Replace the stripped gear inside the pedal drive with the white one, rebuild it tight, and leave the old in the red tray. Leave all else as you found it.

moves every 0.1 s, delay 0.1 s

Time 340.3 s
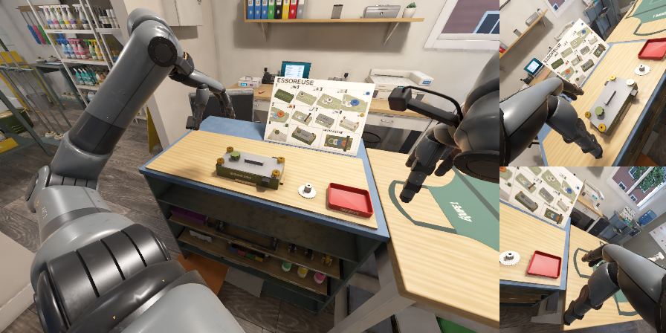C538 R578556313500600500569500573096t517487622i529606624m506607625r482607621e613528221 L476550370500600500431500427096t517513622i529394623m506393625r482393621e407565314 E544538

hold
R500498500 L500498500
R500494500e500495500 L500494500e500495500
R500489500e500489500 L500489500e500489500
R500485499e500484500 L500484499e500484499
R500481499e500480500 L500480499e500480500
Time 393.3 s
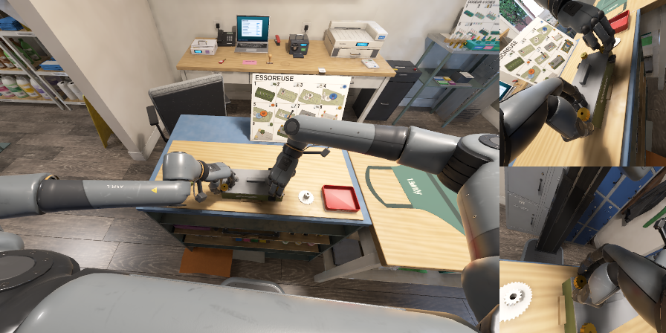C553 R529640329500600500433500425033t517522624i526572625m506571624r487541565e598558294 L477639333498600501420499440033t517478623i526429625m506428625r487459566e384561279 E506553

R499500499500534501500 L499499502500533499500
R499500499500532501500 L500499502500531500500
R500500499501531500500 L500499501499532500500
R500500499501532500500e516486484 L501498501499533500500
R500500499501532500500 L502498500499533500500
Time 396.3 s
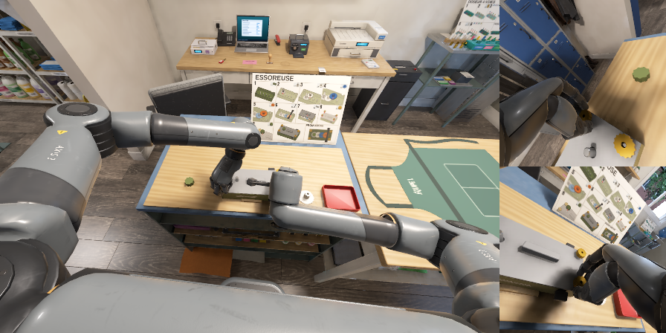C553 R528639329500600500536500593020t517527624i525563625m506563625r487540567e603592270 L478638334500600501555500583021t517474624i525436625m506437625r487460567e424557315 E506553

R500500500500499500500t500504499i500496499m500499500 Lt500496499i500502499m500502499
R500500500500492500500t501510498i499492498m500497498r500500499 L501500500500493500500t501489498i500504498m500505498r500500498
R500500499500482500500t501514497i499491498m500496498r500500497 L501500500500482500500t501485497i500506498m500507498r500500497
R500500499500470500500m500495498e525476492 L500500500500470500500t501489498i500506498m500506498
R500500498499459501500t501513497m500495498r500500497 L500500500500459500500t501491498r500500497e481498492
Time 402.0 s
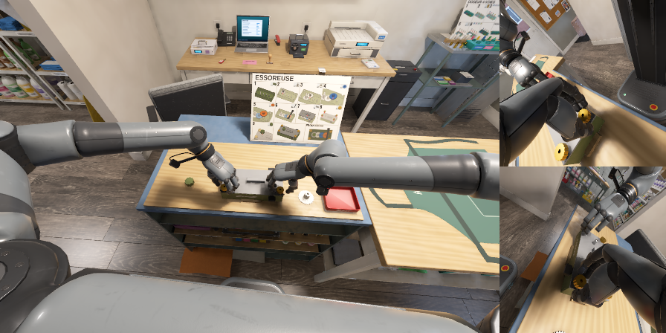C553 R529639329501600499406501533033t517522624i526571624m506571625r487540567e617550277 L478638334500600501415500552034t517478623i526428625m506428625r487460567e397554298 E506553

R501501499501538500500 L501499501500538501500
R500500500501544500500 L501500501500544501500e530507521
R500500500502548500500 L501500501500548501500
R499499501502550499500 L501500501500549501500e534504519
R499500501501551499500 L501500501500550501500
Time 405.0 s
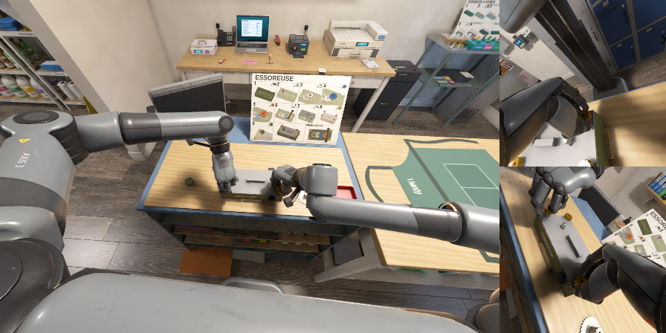C553 R528639329501600500442501581017t517530624i525564625m506563625r487540561e618571267 L478638334499600500460500592017t516471623i525438625m506437624r487460560e411557308 E506553

R500500499499460501500 L500499500501460499500e472489480
R500500500499466501500 L500499500500466499500t503485496r500499498
R501500500499469501500r500501499 L500499501500469500500
R500500500500470500500 L499499500500470500500
R500500500500469499500 L499500500501469500500r500498499
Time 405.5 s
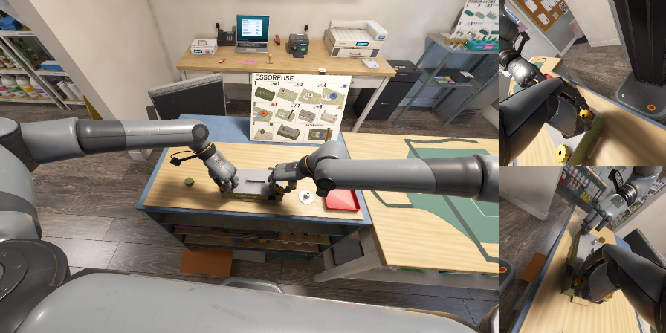C553 R529639329500600500403500525017t516530624i525564625m506563625r487541558e617549277 L478638334499600500410499544017t517471623i525438625m506437624r487459557e397553298 E506553

R500500500499465499500t503516496r500501499 L499500500501465500500
R500500500499463500500 L499500501501463500500
R500500499499465501500 L499500501501466500500
R500500499499467500500 L499500500501469499500
R500500499499468499500e480508518 L500500499500469499500e488517480
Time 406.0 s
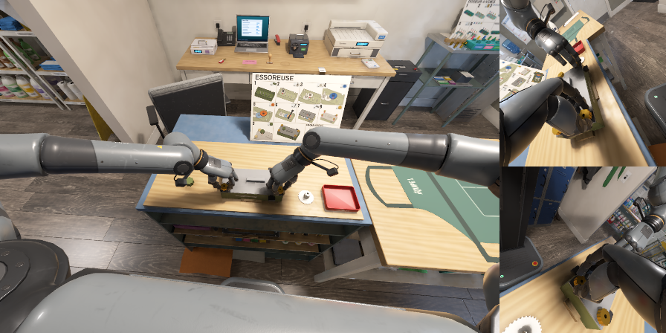C553 R529639329499600500408499461017t517530624i525564625m506563625r487542557e609553286 L478638334499600500402499481017t517471623i525437625m506437625r486457556e389548289 E506553

R500500500499467499500 L500500498500467500500
R500500500500464500500 L500500498501463500500
R500500500500459500500e471503520 L500500498501459500500
R500500500500456500500 L500500499501456500500
R500500500500454499500 L501500499501453501500
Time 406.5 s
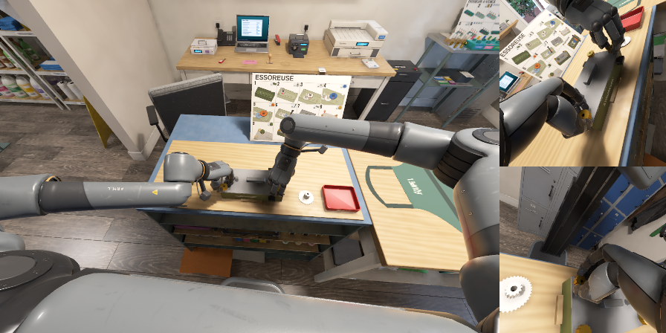C553 R529639329499600500456499410017t518530624i525564625m506563625r487542557e596557296 L477638334499600500438499421017t517470623i525437625m506437625r486457556e384561279 E506553

R500500500500453499500t501515495r500501500e470499515 L501500499501452501500e518542505
R500500500500452500500 L501500499501452501500
R500499500501457500500 L501499500500456501500
R500499500501465499500e486495506 L501498500500464501500e528531511
R501498499501476499500 L501498499500476501500
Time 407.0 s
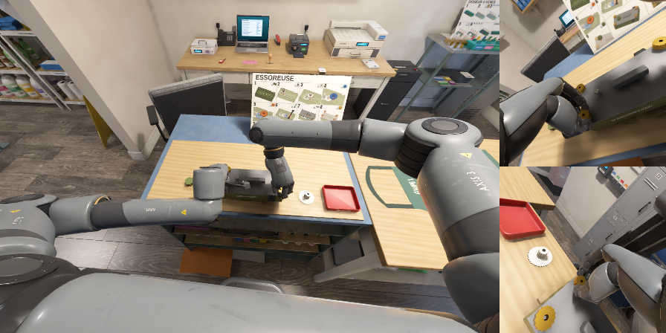C553 R529639330499600499539499408017t517530624i525564625m506563625r486543557e582557303 L478638334501600500520500402017t517471623i525437625m506437625r486457556e394584281 E506553

R501497499 L500498499500489501500
R500497500500498500500 L500498499
R500498500
hold
hold
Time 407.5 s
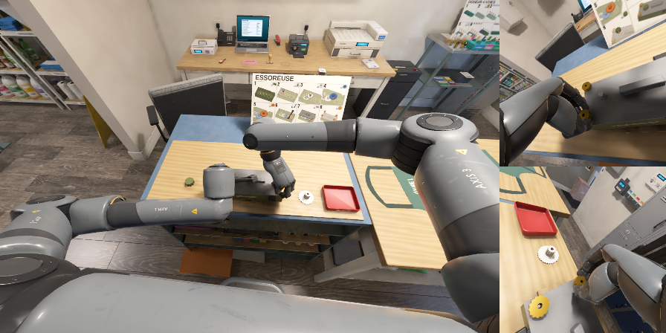C553 R529638330500600499553499415017t517530624i525564625m506563625r486543557e579556304 L478637334500600501535501406017t517471623i525437625m506437625r486457556e400589283 E506553

R501489500500501500500 L500495500
R502479500500506500500 L500490500500501501500t501486496i499510497m500508497
R508483503500523500500 L498486499500506500500
R514492507500540500500e521497492 L496486500500513500500
R517498509500548500500e527498488 L494492501500520500500
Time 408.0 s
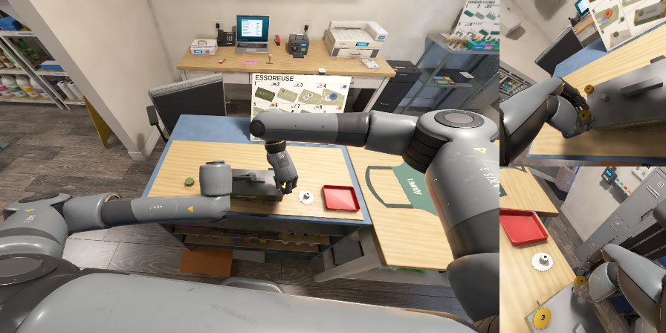C553 R531632331500600500530500405017t517530624i525564625m506563625r486543557e583554303 L477633334500600501529501404017t517471623i525438625m506438624r486457556e398587283 E506553

R517501509500550500500e529499486 L492499501500525500500
R517503509500550500500e532500482 L490503500500528499500
R516503508500549501500e534499478 L490503500500529499500
R516504508500549501500e535498474 L490504500500529499500
R517505509500550500500e532495474 L490505500500528499500
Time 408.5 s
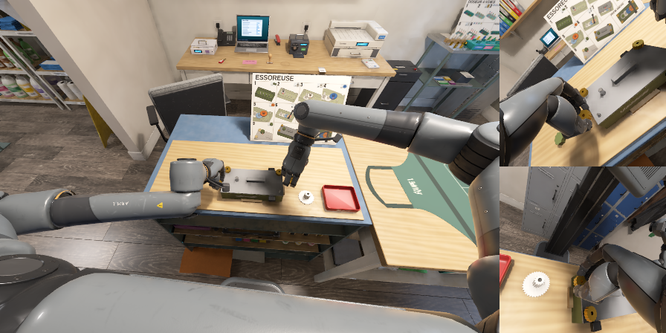C553 R540633336500600500441500420017t517530624i525564625m506563625r486543557e599553294 L473633335499600501479500402017t517471623i525438625m506438624r486457556e386572276 E506553

R517506509500550500500e532493470 L490506500500528499500
R517506509501549501500e529490470 L490506501500528499500
R517506508501549500500 L490506501500528500500
R516506508501548500500 L490507501500528500500
R513505507501541500500 L491505502500524499500
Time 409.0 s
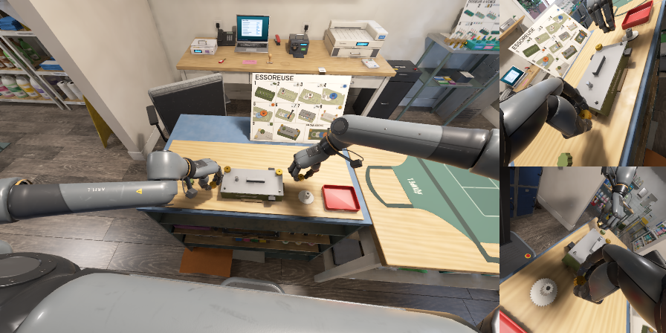C553 R550636341501600500400501501017t517530624i525564625m506563625r486543557e615548279 L467636335499600500431500427017t517471623i525438625m506438624r486457556e380556272 E506553

R511505506501534500500e507484488 L493504502500519499500
R510504506501530500500e503479493 L494504502500517500500
R509503505501528500500 L494505501500515500500
R507503504501525501500 L494504501500514500500
R506504502501523501500e511518483 L495504500500513501500
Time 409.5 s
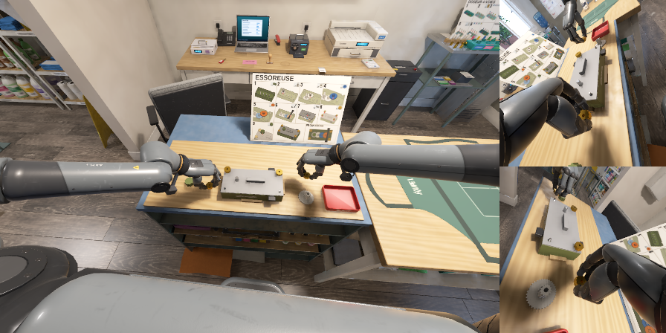C553 R556638344501600499419501559017t517530624i525564625m506563625r486543557e619539272 L464639335500600500410500456017t517471623i525438625m506438624r486457556e381548276 E506553

R507504503501523500500e512528481 L496503500500513501500
R511505505501528500500 L495505500500516501500
R513506507501536500500 L492508501500521501500
R514508508501543500500 L491510501500525500500
R514509508501547500500 L492512502500525500500
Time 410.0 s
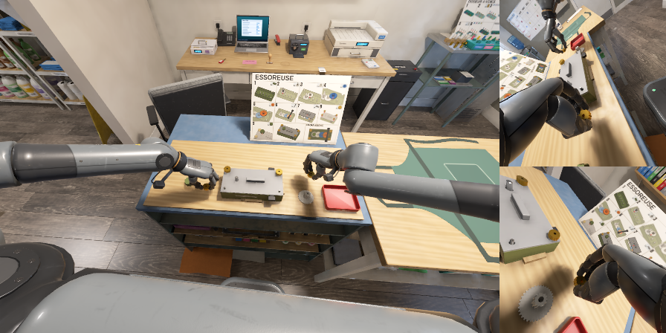C553 R561641347500600499464501593017t517530624i525564625m506563625r486543557e624552264 L460642336499600501401499488017t517471623i525438625m506438624r486457556e383547280 E506553

R515511508501546500500 L494514501499520500500
R514515508501542500500 L497514500499512500500
R511519506500533499500 L499513500
R505521502500517499500 L499512500
R500518500 L500509499
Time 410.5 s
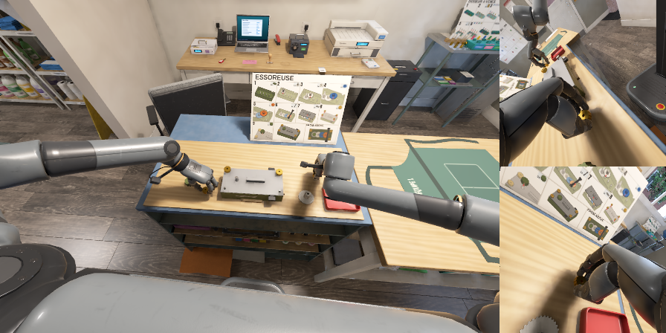C553 R568649351500600499536501593017t517530624i525564625m506563625r486543557e620568266 L458649336500600500401500513017t517471623i525438625m506438624r486457556e387554285 E506553

R499510499 L500504499
Ri499492497
hold
hold
Rt501509498i500495499m500495499 Lt501491498i500505499m500505498
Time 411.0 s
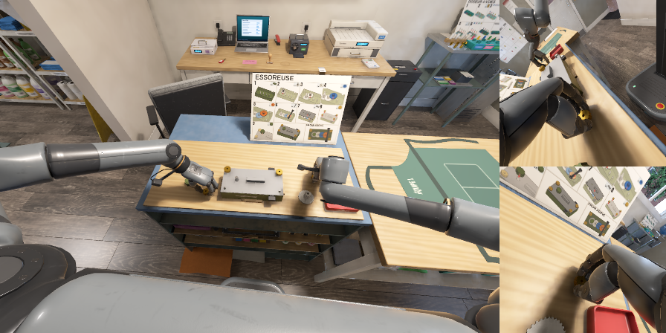C553 R568653351500600500537500593017t517530624i525564624m506563625r486543557e618572267 L458651336500600500401500512017t517471623i525438625m506438624r486457556e387555286 E506553

Rt500502500i500499500m500499500 Lt500498500i500501500m500501500
Rt500499500i500501500m500501500 Lt500501500i500499500m500499500
R500499500t500499500i500501500m500501500 L500498500t500501500i500499500m500498500
R500493500t500498500i500502500m500502500 L500490500t500502500i500498500m500498500
R499484500t500498500i500503500m500503500 L501480501500503500500t500502500i500497500m500497500e499488500
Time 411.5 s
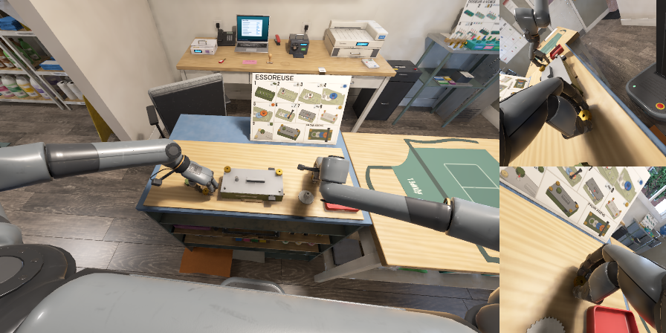C553 R568652351500600499537501593021t517528624i525565624m506565625r486543557e618572266 L458650336500600500401500512021t516473624i525436625m506436625r486457556e387555285 E506553

R493476499t500493499i501507500m500508499r500499503 L504472504500514500500t500507500i501491500m500492500r500501503e503490506
R485473498500501500500r500499505 L509469508500526500500t500505500r500501505e511498516
R476474499500502500500r500499505 L514474512500536500500r500501505e521505528
R468477500t500498500r500499505 L516479515500544500500r500501506e531509536
R463478500499501500500r500499505 L517483516499547501500r500501505e538510538
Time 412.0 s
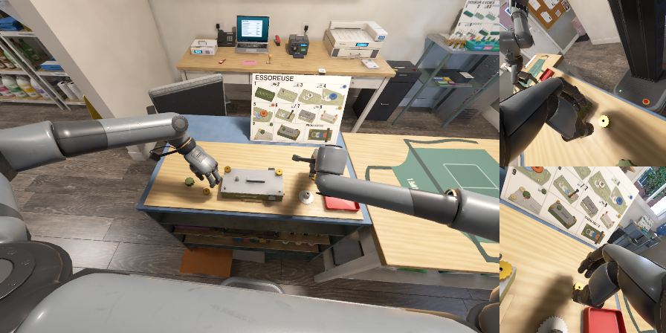C553 R560639351500600500539500592035t517521623i526572624m506573624r487542562e618568269 L463636340500600501416500554035t516479624i526427625m506428625r487459561e391552292 E506553

R461479499499502500500r500499504 L518484516500547501500r500501505e543508537
R461482497500502500500 L518486514500546500500e545507533
R462483498500502500500 L517487513500546501500e546503529
R464489498500502500500 L517490514500546501500e547502525
R468496499r500500501 L517493515500546501500e545500520
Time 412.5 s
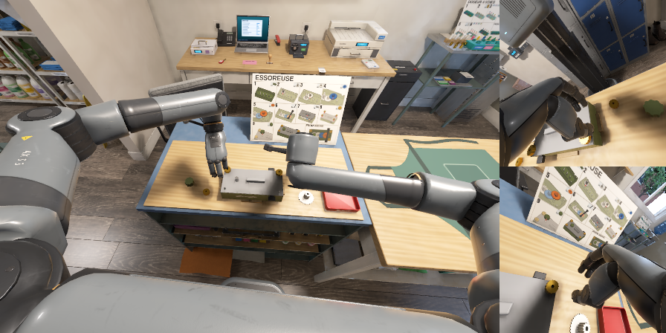C553 R538629350500600500542501591036t516521623i526573624m506573624r487541566e609571281 L472628348500600500488500599035t516479624i526427625m506428625r487460567e414556310 E506553

R477505500500501500500 L516501513500544501500e542493516
R486513499 L514508511500538501500e537494512
R494517499 L509515507501524501500e524502506
R498519499500500500500 L504521502501509500500e512509502
R499519500 L500522500
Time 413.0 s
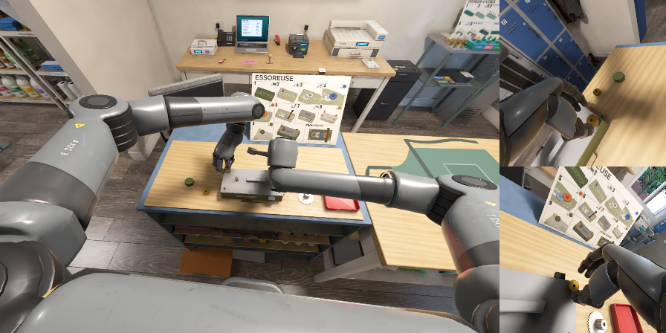C553 R529634349500600500544500590036t516521623i526573624m506573624r487541567e600576286 L479632354500600500549500587035t516479624i526427625m506428625r487460567e433556318 E506553

R499516500 L499519500
R500509500 L500512500
hold
hold
hold
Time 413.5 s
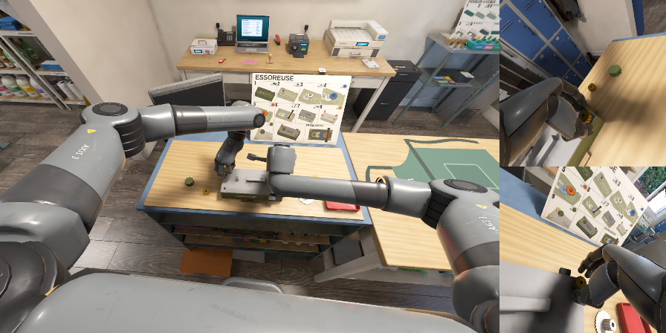C553 R529640349500600499544501590036t516521623i526573624m506573624r487541567e599579285 L479638354500600500550500587035t516479624i526427625m506428625r487460567e435559317 E506553

Rt500503500i500498500m500498500 Lt501496500i500504500m500503500
Rt500505500i500496500m500496500 L499500499t501494500i499507500m500506500
R500500499500499500500i500496500m500496500
Rt500504500i500496500m500496500 Lt500495500i499507500m500506500
Rt500504500i500496500m500496500 L501499500500499501500t500501500i499507500m500506500
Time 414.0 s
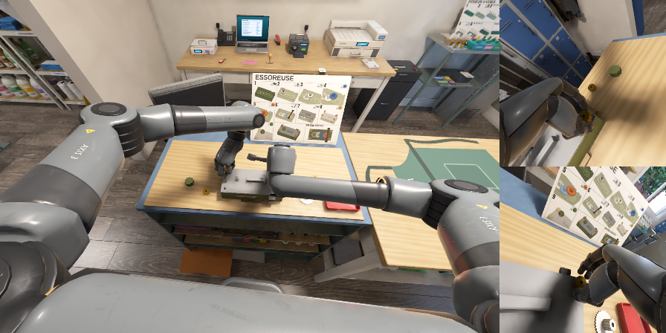C553 R529640349500600499543501590028t517525623i526569624m506569624r487541567e599579285 L479638353500600500550500587025t517475624i525433625m506433625r487460567e435559317 E506553

Ri500496500m500496500 Lt500501500i499507500m500506500
R500500500500499500500t500503500i500496500m500496500 L500500499500499500500i499507500m500506500
R500500500500497500500t500499500i500496500m500496500 L500500500500498499500t500498499i500503499m500501499
R500500500500489500500i500501500m500496500 L500500501500489500500t501488497i499507497m500504497r500500499
R500500500500478500500t501504499i500498499m500499499e516485494 L500500501500478500500t502478494i499511496m500508496r500500497
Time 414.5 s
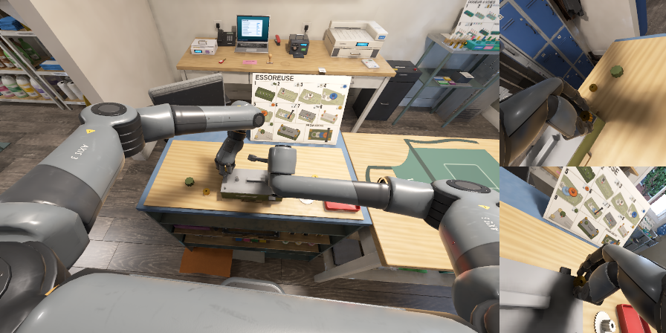C553 R529640349500600499539500592021t517527624i525565625m506564625r487541567e600578285 L479638353500600500546500589020t517475624i525439626m506438625r487460567e435559318 E506553

R500500499500467500500t501514497i499493498m500495498r500500498 L501500500500467500500t503473491i499514494m500512494
R500499499500458501500t502523493i499489497m500492496r500500497 L500500500500458500500m500512495r500500497e483501496
R500499499500455501500t502525491i499487496m500489495 L500500500500455499500i499515494m500513495r500500497
R500499499500454501500r500500497 L500499500500455499500m500512495r500500497
R500500499499454500500i499486496m500488495r500500497e509465502 L499499500500455499500t504476492r500500497e465497488
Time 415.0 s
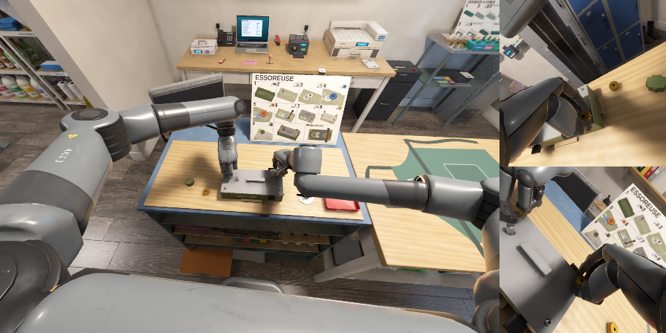C553 R529640349500600500469501595016t517531623i525564624m506563624r487541564e611568280 L479639353500600500476500597016t516472623i525440625m506439624r487460562e427561315 E506553

R500500499499456500500 L499500500500456500500r500500497
R500499499500464501500r500500497 L499499500500463500500
R499499499500472501500 L499499500501472499500r500499497
R500499500500476500500 L499500500501476499500e480493489
R501500501500477500500r500501497 L499500500500477500500
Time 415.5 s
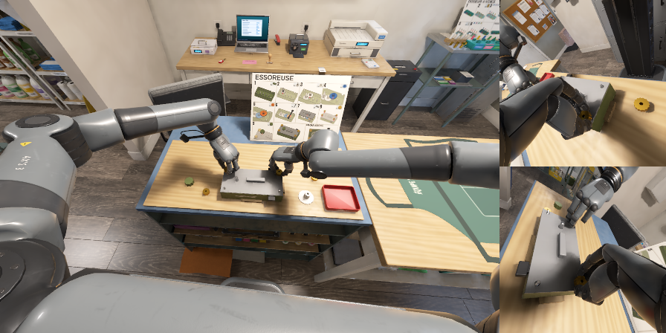C553 R530640349500600500415500553016t516531623i525563625m506563624r487541560e610549285 L479638353500600500419500559016t516472623i525440625m506439624r487459558e411559308 E506553

R500500500499476499500e493502508 L499500500500477500500
R500499500499472499500 L499500500501473500500r500499499
R501499499499467500500 L499500500501467500500
R500499499500464500500r500501499 L498500500501465500500
R500499499500465500500 L497500500501466500500
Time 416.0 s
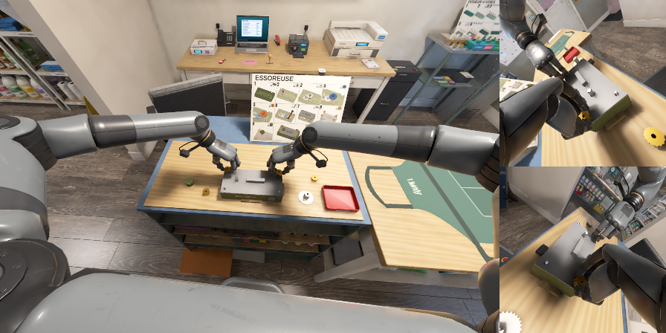C553 R530641349500600500400500502016t517531623i525563625m506563624r487542557e605551289 L479639353500600500400500508016t516472623i525439625m506439624r486458556e401555301 E506553

R500499500499467500500e479513514 L497500500500467500500
R500499500499468500500 L498500499500469500500
R500499499500470500500 L498500499501471500500
R500499499500470499500 L498500498501471500500e486523482
R500499499500468499500t503519494i499489496m500491496e472502514 L499500498501468500500
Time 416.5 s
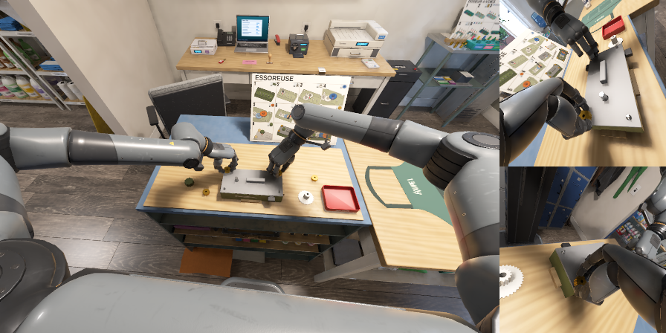C553 R530640349499600499417499444016t516531623i525563625m506563624r486543557e594559296 L479639354500600500413500450016t517471623i525439625m506439624r486458556e394550295 E506553

R500499500501463499500t502516496i499491497m500492497 L498501498500463501500
R500499500501458499500e462501515 L498500498500458501500
R500499500500456500500t502516495e460496514 L499500498501455501500
R500499500500455500500 L499500498501454501500
R500499500501455499500 L499500498501454501500e520529510
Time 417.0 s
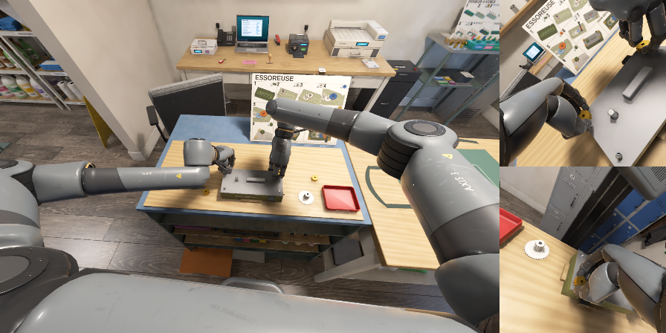C553 R530640349499600499480499402017t516530623i525563625m506563624r486543557e575560304 L479639354500600500473500404016t517471623i525439625m506438625r486458556e392568289 E506553

R500499500501457499500 L499500498501456501500
R500499499500463499500e485494503 L499500498500462501500
R500499499500472500500t503519494i499489497m500491497 L500500498500472501500
R500499499500485500500t503517495i499491497m500492497 L500500498500485502500
hold
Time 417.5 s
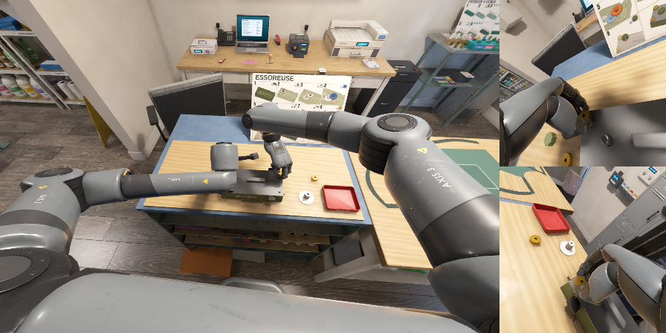C553 R530640349500600499546499411017t516530623i525563625m506563624r486543557e565558307 L479638354501600501539501408016t517471623i525439625m506439624r486458556e404581294 E506553

hold
Lt504477493r500499500
Rt501508498i500496499m500496499 L499500498t502489497i499508498m500506498
Rt500499500i500500501m500501500 Lt499500500i500499500m500500501r500501500
R501499499500501500500i500501500 L499500498500501500500t499501500m500499500r500501500
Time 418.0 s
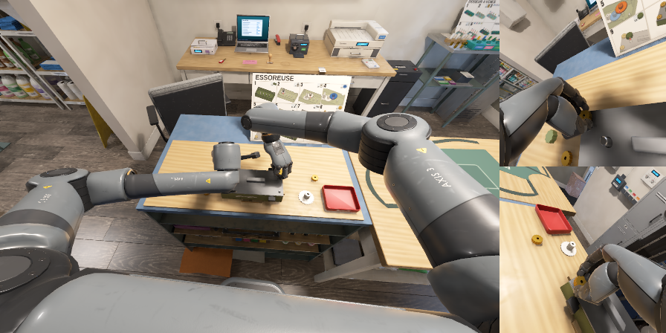C553 R530640349500600499546499411017t517529623i525563625m506563625r486543557e565558307 L479638354500600501541501409017t518472623i525438625m506439625r486457556e406582295 E506553

R501499499500503500500t500499500i500502500m500502500 L499500498500504500500t499501500i500499500m500498500
R500500500500513500500t500499500m500502500 L500500498500514501500t500502500i500499500m500498499
R500500500500525500500t500498500i500504500m500504500 L500501497500525501500t500503500i500497500m500497500
R500500500500538500500t501494500i501506500m500507500r500499504 L500501497499538500500t500508500i501491499m500491500r500501504e473474489
R500500500500547500500t500495500r500499505e521501496 L499500497499548500500t500505500i501491499m500491500r500501505
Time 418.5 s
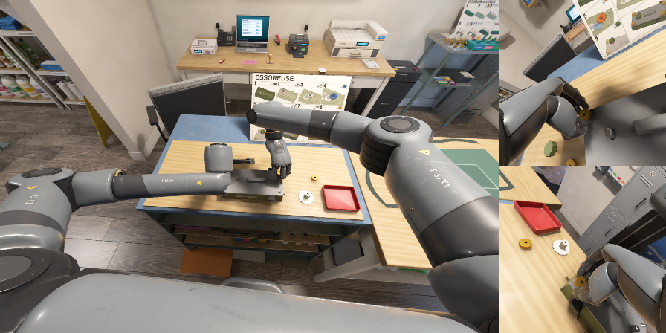C553 R530640349500600499520499402024t516526624i525567625m506567625r486543557e567559306 L479639354500600501514501401024t517475623i525434626m506434625r487458556e401579293 E506553

R501500500500551500500r500499505 L499499498500552500500t500502500i501493499m500494500r500500507
R501499500500551500500r500499505e540497489 L499499498500552499500i500499500m500499500r500501506
R501499499500546501500r500499505 L499499499500547499500r500501505
R501500499500541501500r500499504 L499498501500541499500i500502500
R500500498500536501500e534493484 L500498502500536499500
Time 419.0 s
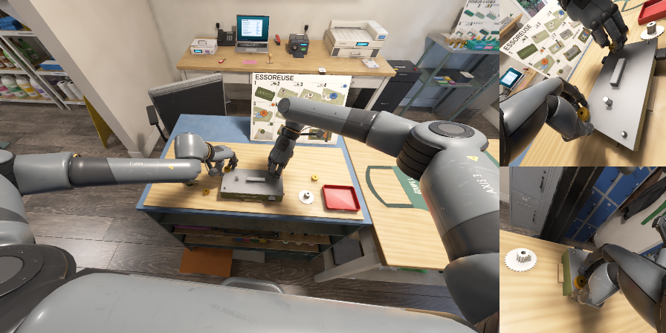C553 R531639349501600500434500425033t516522624i526571625m506572625r487541565e583558302 L478639353499600500430499429034t517478623i526427625m506428625r487460565e391561289 E506553

R499499498500531501500r500500501 L500499502500531499500r500500501
R499500499500529501500 L499499502501529500500
R499501499501528500500 L499499501500528501500
R499500499501529500500e522487486 L501499500500529501500
R500500499500534500500 L501499500499535500500
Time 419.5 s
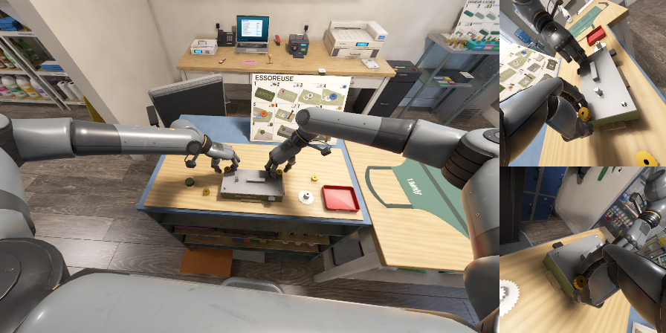C553 R530640349501600500403501474033t516521624i526571625m506572625r487540566e598556294 L478639354499600501402499480034t517478623i526428625m506428625r487460567e396548298 E506553

R501500499500540500500e518473488 L500499500499541500500
R500500499501536500500 L500499500499537499500
R499499500501526501500 L500499500499527500500
R499499500501520501500 L500500499500521501500
R500500500500519500500e499485500 L501500499500519501500e515503510
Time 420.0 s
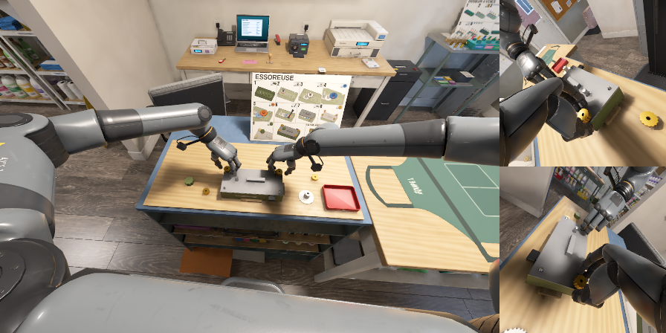C553 R530639349500600500406500535033t516521624i526571625m506572625r487540566e605542290 L478638353501600500409500541034t517478623i526428625m506428625r487460567e404555304 E506553

R499500499500518500500e507504494 L500500500499518501500
R499501498500517500500 L501500500500517500500
R500501499500521500500 L501500500500521500500
R501500500501530500500e519546479 L500499501500530501500e527502514
R501500500501539500500 L500500501500538501500
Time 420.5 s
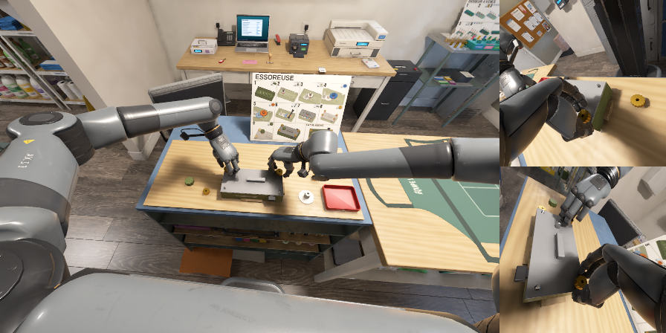C553 R530639348501600498426502567033t516521624i526571625m506572625r487540566e610546286 L479638353501600500432500573034t517478623i526428625m506428625r487460567e412558309 E506553

R501499501501547500500 L500500502500546501500
R499500500501551500500 L500500502500551501500e540502514
R498500501501553500500 L501500501500552501500
R498500501501550499500 L501500500500549501500
R499500501501542499500e473522516 L500500499500541501500e517496504
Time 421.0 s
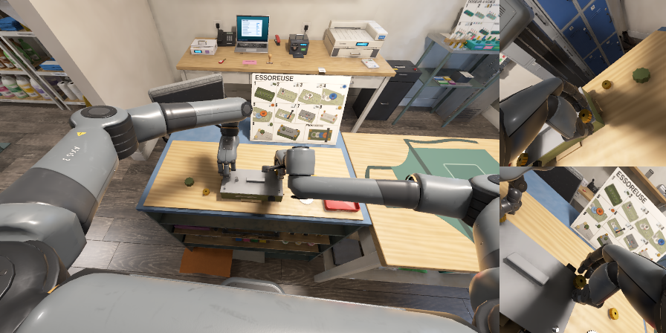C553 R529640348499600499508501600034t516521624i526571625m506572625r487540566e608569282 L479638354500600499515500599034t517478623i526428625m506428625r487460567e431560316 E506553

R499500501500530499500 L499500499501531501500
R499500500500515499500 L500500499501516500500
R500500500500505499500
hold
hold
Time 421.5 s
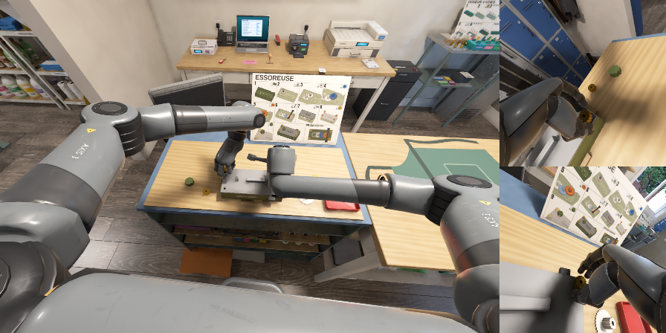C553 R529640349500600500544500590033t516521624i526571625m506572625r487540566e600576287 L479638354500600500550500586034t517478623i526428625m506428625r487460567e436559318 E506553

R499500500499499499500t500504500i500496500m500496500 Lt500497500i500503500m500504500
Rt500505500i499494500m500495500 Lt500495500i500504500m500505500
R500500500500499500500t500505500m500495500 L500500500500499501500i500504500m500506500
Rt500505500i499494500m500495500 Lt500496500i500504500m500506500
Rt500504500i499494500m500495500 L500500500t500496500i500504500m500506500
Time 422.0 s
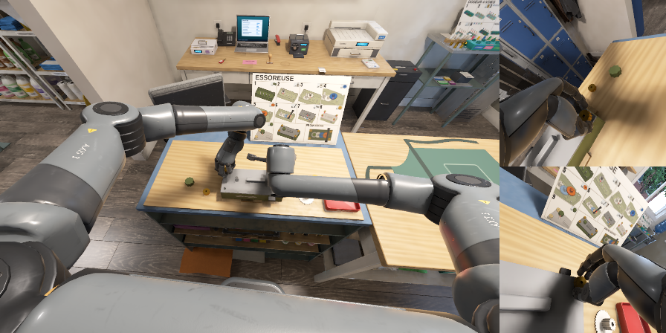C553 R529640349500600499543500590024t517526624i525566625m506567625r487540566e600576287 L479638354499600500550500587025t517474624i525432624m506433625r487460567e436559317 E506553

R500500500500499500500t500499500i499494500m500495500 L500500500500499500500t500501500i500504500m500506500
Ri500499500m500495500 Li500505500m500506500
R499500500500497500500t501505499i500496499m500499499 L500500500500498500500i500505500m500501499
R499500499500489500500t501512497i500494498m500497498r500500498 L500500500500489500500i500505500m500500499
R499500499500478500500t502518496i499491497m500495497r500500497 L500500500500478499500t500498500i500501500m500503499
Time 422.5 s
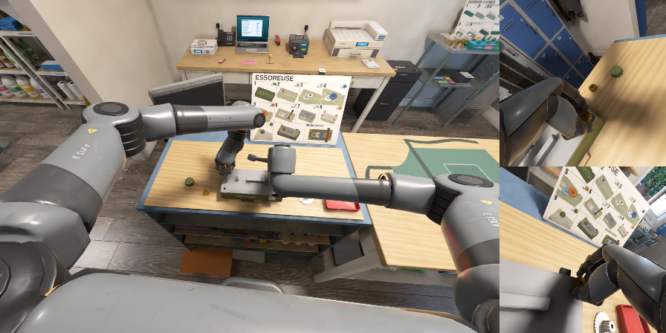C553 R529640349500600499539500592020t517527624i525563625m506563625r487540566e600576287 L479638353499600500546501589021t517475624i525438625m506438625r487460567e436559318 E506553

R500500499500466500500t501512497i499492498m500495498e522481489 L500500501500466499500t500492499i500503499m500507498r500500499e488501497
R500500498499458500500t501512497i499492498r500500497 L500500501500458500500t501486497i500505498m500510497r500500497
R501500499499455500500t501513496i499491497m500494497r500500497 L500500501500454500500t501484496i499507498m500511496
R501500499500454501500t501514496m500493497e517471492 L500500500500453500500i499507497r500500497e469499490
R501500499500453501500t501515496i499490497m500492497r500500497 L500500500500454499500t501486496m500511495r500500497
